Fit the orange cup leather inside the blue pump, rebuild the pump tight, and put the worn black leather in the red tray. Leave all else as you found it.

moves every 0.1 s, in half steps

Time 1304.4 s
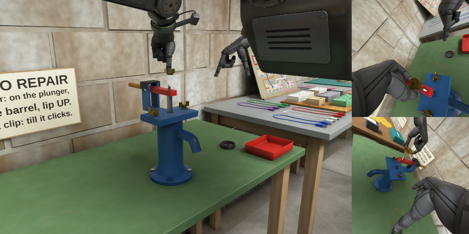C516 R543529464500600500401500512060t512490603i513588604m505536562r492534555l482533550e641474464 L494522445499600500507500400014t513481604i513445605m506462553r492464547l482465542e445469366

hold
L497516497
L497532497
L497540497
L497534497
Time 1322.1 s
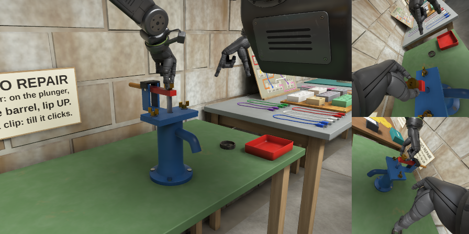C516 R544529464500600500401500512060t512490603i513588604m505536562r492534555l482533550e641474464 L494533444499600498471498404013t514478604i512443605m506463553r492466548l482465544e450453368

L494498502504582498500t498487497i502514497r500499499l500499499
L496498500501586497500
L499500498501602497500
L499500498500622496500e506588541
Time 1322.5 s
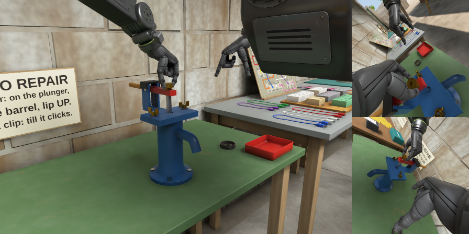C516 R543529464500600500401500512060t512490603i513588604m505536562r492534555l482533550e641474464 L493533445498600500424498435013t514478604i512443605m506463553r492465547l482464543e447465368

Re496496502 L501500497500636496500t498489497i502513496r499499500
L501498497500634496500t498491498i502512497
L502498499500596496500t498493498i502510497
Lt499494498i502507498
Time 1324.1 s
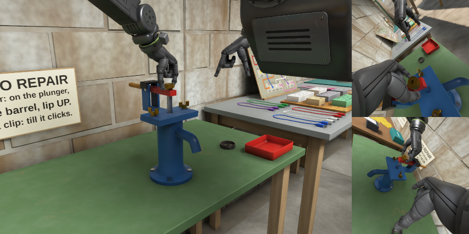C516 R543529464500600500401500512060t512490603i513588604m505536562r492534555l482533550e641474464 L493534445498600500444499417023t513485604i512436605m506464561r492466552l482467548e449456368

L507498495501408497500e492520497
L501498497502400499500r500500502l500500501e486552502
L496496502504386500500r500500502
L497494503504374500500e518532553
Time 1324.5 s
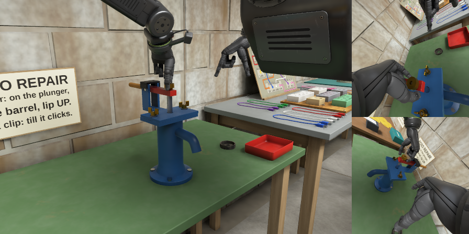C516 R543529464500600500401500512060t512490603i513588604m505536562r492534555l482533550e641474464 L493534444499600498497498400023t513485604i512436605m506464562r492466555l482467550e448460368

L501496502504364500500e545500583
L503496501503360501500e578456606
L503498501501358502500e611424617
L502496499500360504500t499499500i500502500e630412611
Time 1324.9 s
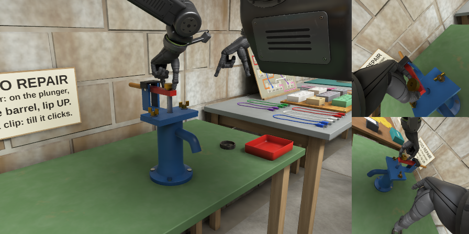C516 R543529464500600500401500512060t512490603i513588604m505536562r492534555l482533550e641474464 L494534445501600500570499429023t513485604i512436605m506464562r492466555l482467550e458455384

L499496498500394504500t499495500i500506500e613428579
L498496496500440504500e574452543
Lt500496500i500505500e540472518
Lt501500500i500502500e523480508
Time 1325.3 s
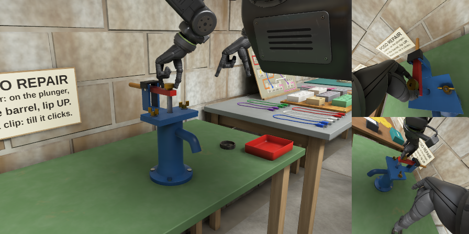C516 R544529464500600500401500512060t512490603i513588604m505536562r492534555l482533550e640474464 L494533445500600500594500467017t512481604i512441605m506464562r492466555l482467550e473446393

L497498497500500500500t501495499i501506499r500500499
L499498498500504500500t501490498i502510497m500500497r500500497l500500498
L499498498500538500500t500491498i501508498l501500498
L499498498500584500500t500490498i501508498
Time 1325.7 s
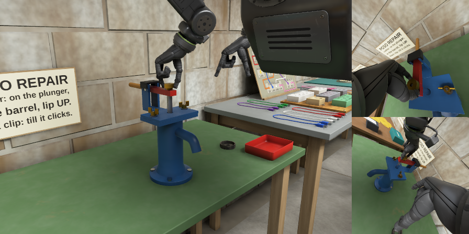C516 R544529464500600500401500512060t512490603i513588604m505536562r492534555l482533550e641474464 L494533445499600500593500463014t513481604i513444605m506463560r492466553l482467548e474444393

L498498496500620500500m500500497r500500498l501499498e416514427
L500498494500636500500t501489498i502509498r500500498e387548404
L500500494502640499500t501487497i502511497m500500497r500500498l500500498e382572393
L497498497502640499500t501486497i502512497m500500497r500500498l500500498e401572396
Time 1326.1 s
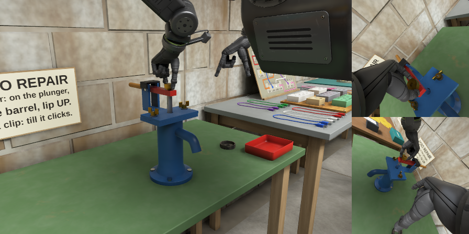C516 R543529464500600500401500512060t512490603i513588604m505536562r492534555l482533550e641474464 L494533445500600499544499410014t513480604i513444605m506463557r492466551l482466546e458449379

L497498497502630499500t501485496i502514496r500500498e433552415
L498498496502618499500m500500498r500500498l500500498e461528442
L498500496502606499500i501514496m500499498r500499498
L497498499504596498500t500487497l500499499e493506488
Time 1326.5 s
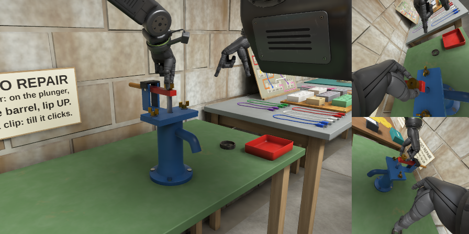C516 R544529464500600500401500512060t512490603i513588604m505536562r492534555l482533550e641474464 L494534444499600498473498404013t514479604i513443605m506463554r492466549l482467544e449454368

L496498502504588498500
L496498502503586497500
L497500499501598497500r500499499l500499499
L498500496498616496500
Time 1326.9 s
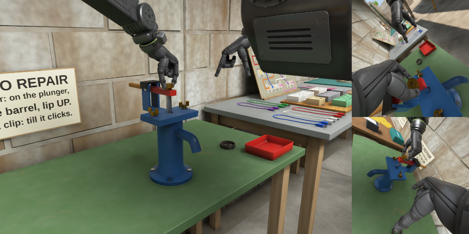C516 R544529464500600500401500512060t512490603i513588604m505536562r492534555l482533550e641474464 L493533445498600500428499430014t515479604i512443605m506462553r492465548l482465543e447464367

L498500496498632496500e518582560
L501500497500640496500t498489497i502513496r499499500
L501498497500614494500t498491498
L501498497500568496500t498492498i502511497
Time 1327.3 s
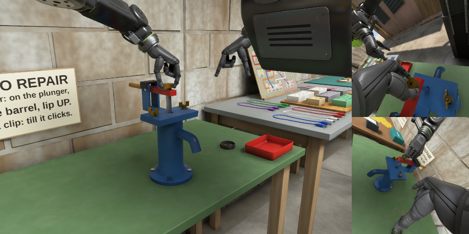C516 R544529464500600500401500512060t512490603i513588604m505536562r492534555l482533550e640473464 L493533445499600501400499491013t514479604i512443605m506462553r492464547l482465543e450475378

Lt500496499i501505499
Lt501499500i500499500r501500500
Lt501500500i500499500
Lt500501500i500499500
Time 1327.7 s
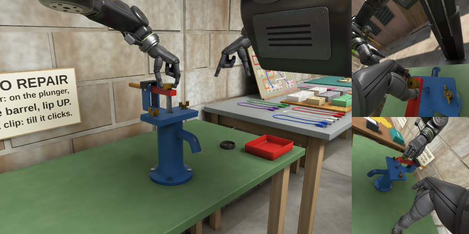C516 R543529464500600500401500512060t512490603i513588604m505536562r492534555l482533550e640473464 L493533445500600501401500511015t515479604i512441605m506462553r492464547l482465543e452476380

L501500497t500502500i500499500
Lt500504500i500498500
Lt499505500i500496500m500501504r499501501l500501501
Lm500500505r500502505l500502504
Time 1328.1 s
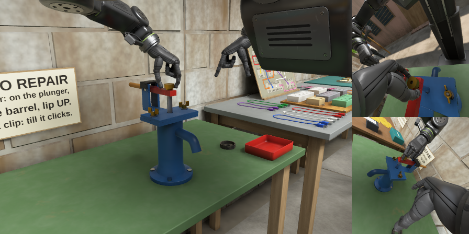C516 R543529464500600500401500512060t512490603i513588604m505536562r492534555l482533550e640473464 L493533445500600501401500511020t514483604i512438605m506463554r492464547l482465543e452476380

L500498496500488500500t498502500i500498500m500500505r500501504l500501503
L500498496500448500500m500500505l501502503
L498498496500406500500i500501500m499500504r500500502l501501504e467480440
L498498496500374500500m499500503
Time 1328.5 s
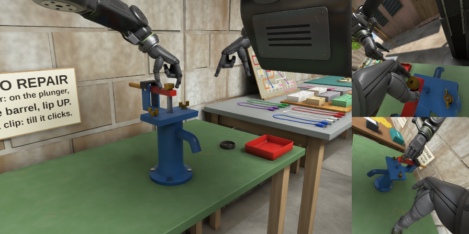C516 R544529464500600500401500512060t512490603i513588604m505536562r492534555l482533550e641473464 L493534445499600500401499486023t513485604i512436605m505463560r492466552l482468547e449475375

L498498496502366499500m500500502e473436435
L501496497504376498500r500500502
L504496498503392497500
L507496495501400497500e508440494
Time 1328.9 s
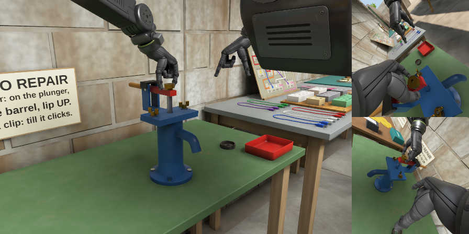C516 R543529464500600500401500512060t512490603i513588604m505536562r492534555l482533550e640473464 L493534445498600500436499423023t513485604i512436605m505463562r492466554l482467550e446463367

L507498495501398497500r500500501e501492497
L503498497502390499500e499528507
L499496503504378500500
L497494503504366500500e521526556
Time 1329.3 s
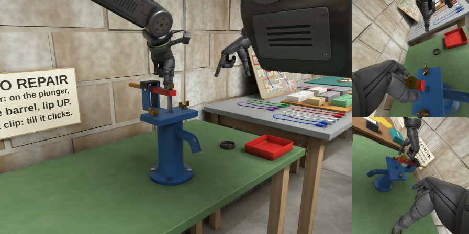C516 R543529464500600500401500512060t512490603i513588604m505536562r492534555l482533550e640473464 L494534444499600498493498400023t513485604i512437605m505463562r492466555l482467550e446463367

L502494504504360500500e544494586
L503496501503358501500e575452610
L503496501502358504500e600420617
L499498498500358504500t500499500i500501500e625408615
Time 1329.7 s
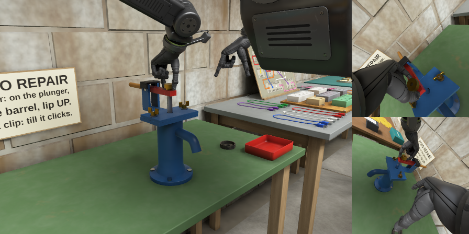C516 R543529464500600500401500512060t512490603i513588604m505536562r492534555l482533550e640473464 L494534445502600499568498427023t513485604i512437605m505463562r492466555l482467550e456458383

L499496498500390504500t500495500i500505500e610422584
L498494496502436504500i500505500e576448549
Lt500495500i500505500
Lt500499500i500502500e523478508
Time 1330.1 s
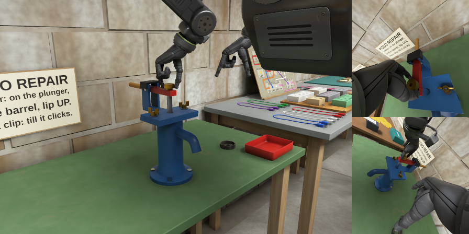C516 R544529464500600500401500512060t512490603i513588604m505536562r492534555l482533550e640473464 L494533445500600500594500467017t513482605i512441605m506463562r492466555l482467550e470448393

L497500497498500501500t501494499i501505499m500500499
L497500499498502501500t500491498i501508498m500500497r499500497l500500498
L499500498498534501500t500494499i501505499
L499498498500580500500t500492499i501506499m500500497
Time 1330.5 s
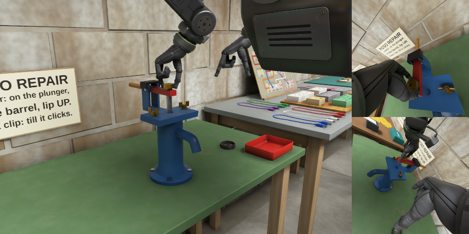C516 R544529464500600500401500512060t512490603i513588604m505536562r492534555l482533550e640473464 L494533445500600500594500466015t513481604i513443605m506463560r492466553l482467549e472446393

L498498494500618500500m500500497r500500498l501500498
L500498494502636499500t500491498i500507498r500500498e398534406
L500500494502640499500t500489498i500509498m500500497r500500498l501499498e392558395
L498500494502640499500t500488497i501510497r500500498l500500498e406564398
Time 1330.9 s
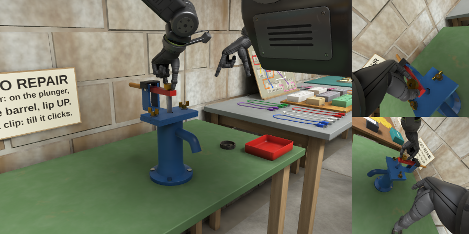C516 R544529464500600500401500512060t512490603i513588604m505536562r492534555l482533550e640473464 L494533445500600499545499411014t514480605i513444605m506463557r491466551l483467546e458449380

L496500495502630499500t500487497i502512497m500500498r500499498l500500498e435546416
L496500495502616499500t499485496i502513496m500500498r500499498l500500498e464520444
L497500497502602499500i502514496r500499498l500499499
L496498500504590498500m500499498l500499499e501486493
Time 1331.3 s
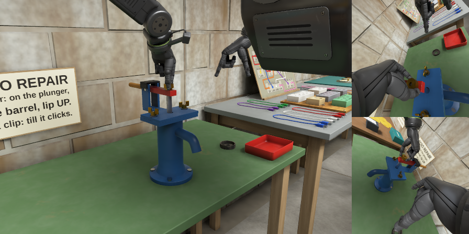C516 R544529464500600500401500512060t512490603i513588604m505536562r492534555l482533550e640473464 L494534444499600498476498403013t515478604i512443605m506463554r492465548l482467544e450453369

L494498502504582498500t497487497r500499499
L494498502504576498500l500499499
L496498500504578498500
L497500499501594497500
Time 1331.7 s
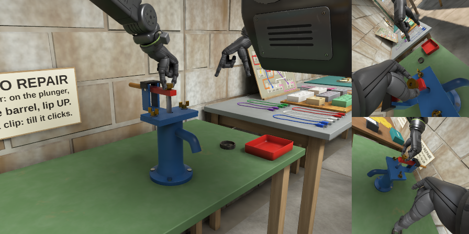C516 R544529464500600500401500512060t512490603i513588604m505536562r492534555l482533550e640473464 L494534445499600500435499424014t514479605i513443605m506462553r492464547l482465543e447459368

L497500499501616497500e501594534
L499500498498632496500t498489497i502512497
L499500498500638496500t498490497e540554581
L501498497500604496500t498491497i501511497
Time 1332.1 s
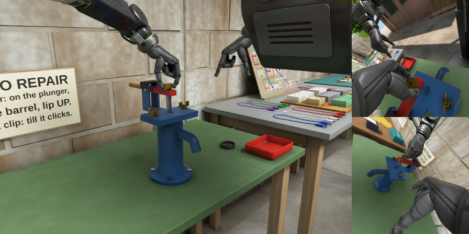C516 R543529464500600500401500512060t512490603i513588604m505536562r492534555l482533550e640473464 L493534445499600500401499485014t513479604i513443605m506462553r492464547l482465543e449473376

L501498497501560497500t499492498i501509498
Lt499497499i500504499
L501498497500506500500t501500500i501500500
L501498497500500500500t500501500i500499500
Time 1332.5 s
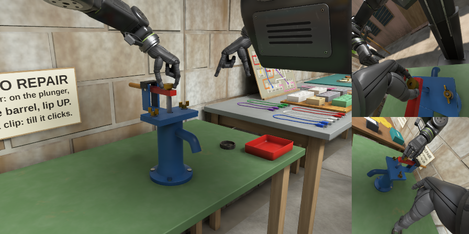C516 R543529464500600500401500512060t512490603i513588604m505536562r492534555l482533550e640473464 L493534445500600501401500511015t513480604i513442605m506462553r492464547l482465543e452475380

L499500498500494500500t500502500i500498500
L499500498500460500500t500502500i500498500
L499500498500416500500t500505500i500496500e470482448
L498498496500382500500i500497500m500501504r500501504l501502502
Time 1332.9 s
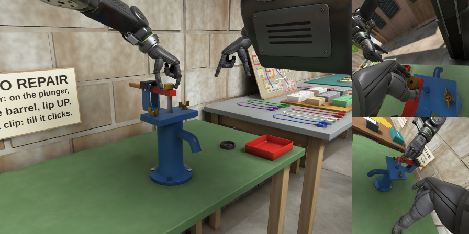C516 R544529464500600500401500512060t512490603i513588604m505536562r492534555l482533550e640473464 L494534445499600500400499491020t513482604i513438605m506462553r492464547l482465543e450474377

L498498496502366499500i500497500m500500505r500501503l500501504e472434432
L500496496502378499500t500501500i500499500m500500505r500503504l500501503
L503494497503398497500t499500500m500500505r500502503l500500502e510402483
L506494498503416497500m500501504l500500503e528396506
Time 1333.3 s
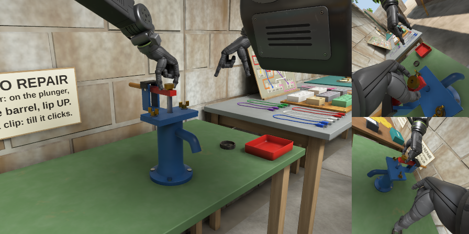C516 R543529464500600500401500512060t512490603i513588604m505536562r492534555l482533550e640473464 L493534445498600500431499428023t513485604i513436605m506463559r492467552l482467546e447461368

L503496497501422497500m500501503r500500502e535410516
L504498494499424498500i500501500
L502498495499424498500m500500501r500500501l501500501
L501498497502422499500r500499502l501500501e490530502
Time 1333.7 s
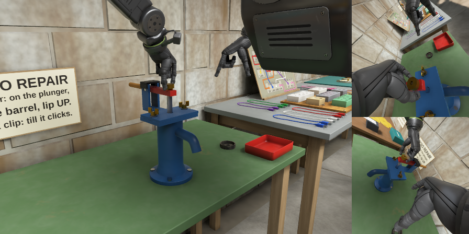C516 R544529464500600500401500512060t512490603i513588604m505536562r492534555l482533550e640473464 L494534444499600499469498405022t513485604i513436605m506464562r492467554l482467549e451451369

L498498501504410500500
L501496502504390500500e510532539
L501496502503372501500
L503496501503362501500e557496591
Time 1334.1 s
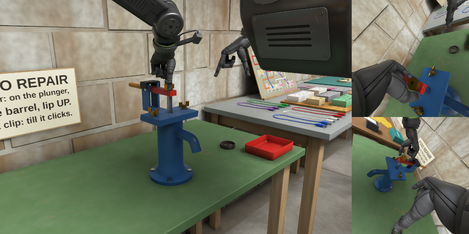C516 R543529464500600500401500512060t512490603i513588604m505536562r492534555l482533550e640473464 L493534445500600499528499404022t513485604i513437605m506463562r492466555l482467550e451456374

L504498498501360502500e589458606
L504498498501360502500e621428610
L501498497501380502500t500495500i500505500e622430591
L499496498502422504500
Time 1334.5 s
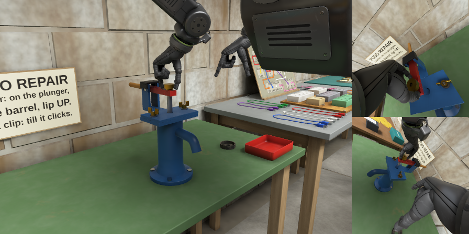C516 R544529464500600500401500512060t512490603i513588604m505536562r492534555l482533550e640473464 L494534445501600500588499453021t513484604i513438606m506463562r492466556l482467550e468448391

Li500505500
Lt500499500i500501500
Lt500497499i500504499r500500499
Lt501491498i501509497m500500498r500500498l500500498
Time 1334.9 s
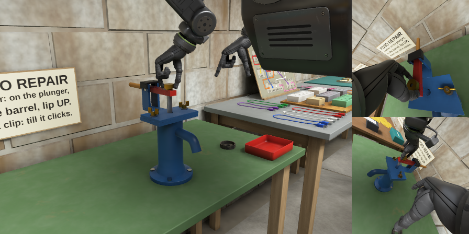C516 R543529464500600500401500512060t512490603i513588604m505536562r492534555l482533550e640473464 L493534445499600500595501468016t513482604i513442605m506463562r492466555l482467550e473445394

Lt501485497i502514496m500500497r500500497
Lt501486497l500500498
L501498497500504500500t501485497m500500497r500500498l500500498
L498498496499542498500r500500498
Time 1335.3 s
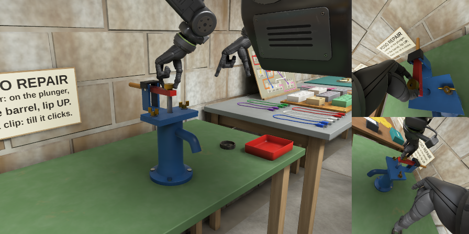C516 R544529464500600500401500512060t512490603i513588604m505536562r492534555l482533550e640473464 L494534445499600500594501467014t513480604i514445605m506463559r492466552l482467547e473445394

L498500496499586498500m500500497r500500498l501500498e460484456
L498500496499622498500r500500498e425502429
L500500496500636500500e395542407
L500500496502642499500t501486496m500500498r500500498l500500498e387570393
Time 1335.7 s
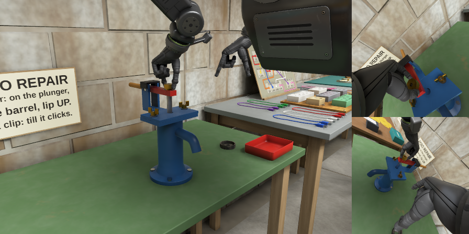C516 R544529464500600500401500512060t512490603i513588604m505536562r492534555l482533550e640473464 L494534445500600499560499420013t513480604i514444605m506463556r492466550l483467545e462446384

L496500495502640499500e402572393
L496500495502630499500e432556413
L497500497502618499500m500499498r500499499l500499499e462528444
L498500496504608498500
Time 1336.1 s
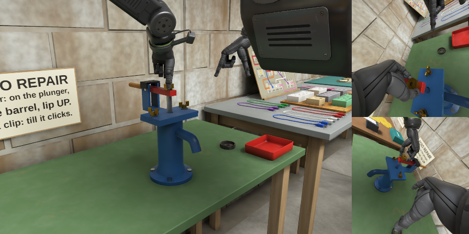C516 R543529464500600500401500512060t512490603i513588604m505536562r492534555l482533550e640473464 L494534445499600498487498401013t514479604i514443605m506463554r492466548l482466544e449455369

L497498499504596498500e493508488
L496498502504588498500
L496498502504584498500t499488497i501514496r499499499l500499499
L497500499501598497500
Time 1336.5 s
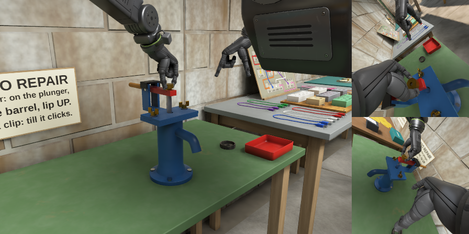C516 R544529464500600500401500512060t512490603i513588604m505536562r492534555l482533550e640473464 L494534445498600500437499422013t514478604i513443605m506462553r492465548l482465543e447460367

L499500498500616496500e501594534
L499500498498632496500
L501500497500640496500e538558582
L501500497500610496500
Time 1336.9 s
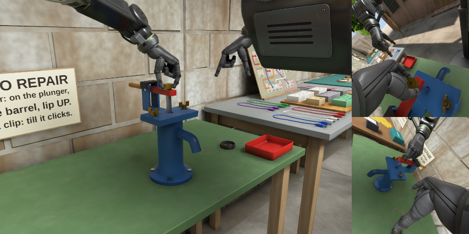C516 R544529464500600500401500512060t512490603i513588604m505536562r492534555l482533550e640473464 L493534445498600500404498472013t514478604i513443605m506462553r491465547l482465542e449473375

L501498497500566496500
hold
hold
Lt496488497r500499500
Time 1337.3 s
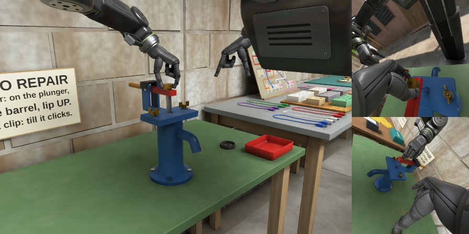C516 R543529464500600500401500512060t512490603i513588604m505536562r492534555l482533550e640473464 L493534445501600501401501510013t515478604i512443605m506462553r491465547l482465542e452476380

hold
Lt498492498i502510498
Lt500498500i500502500r500501500
L501500497500498500500t501501500i500499500
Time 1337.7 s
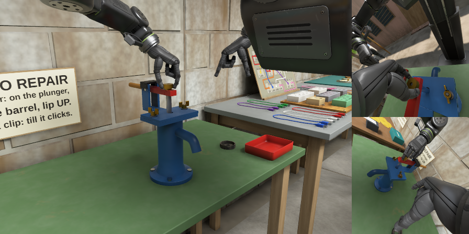C516 R543529464500600500401500512060t512490603i513588604m505536562r492534555l482533550e640473464 L493534445501600500401501511014t515479604i512443605m506462553r491464547l482465542e452476380

Li500499500
L499500498500484500500t500502500i500498500
L499500498501444502500t500503500i500498500e480486463
L498498496501402502500t500503500i500497500
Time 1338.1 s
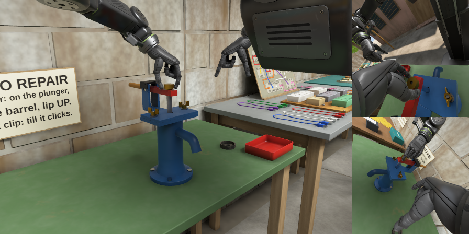C516 R544529464500600500401500512060t512490603i513588604m505536562r492534555l482533550e640473464 L494534445500600500400500500018t515481604i512440605m506462553r492465547l482465542e451475378

L498498496500372500500e466446428
L500496496502368499500
L503496497503384497500t500501500e500404470
L504496498503404497500t499501500m500501503r500500502l500500502
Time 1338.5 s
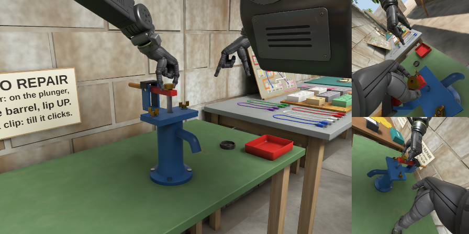C516 R543529464500600500401500512060t512490603i513588604m505536562r492534555l482533550e641473464 L493534445498600500431499428021t515483604i512438605m506462553r492465547l482465542e447463368

L503496497501418497500t498502500i500499500m500501506r500501503l500501503e534398514
L504498494499420498500m500501506r500499504l501502505e518446508
L504498494499414498500m500500505r500501505l500501503e494514496
L501498497502406499500m499500504l501502503
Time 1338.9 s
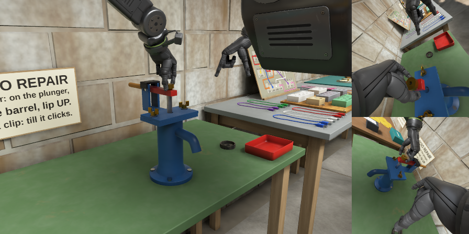C516 R544529464500600500401500512060t512490603i513588604m505536562r492534555l482533550e640473464 L494534444499600498472498404022t514485604i512437605m506464560r492466553l482466547e450453369

L496496502504392500500t499500500r500501503l500501502
L497494503504378500500m500500502l500501502e512538545
L501496502504366500500r500500502e538510575
L503496501503360501500l500500501e572466602
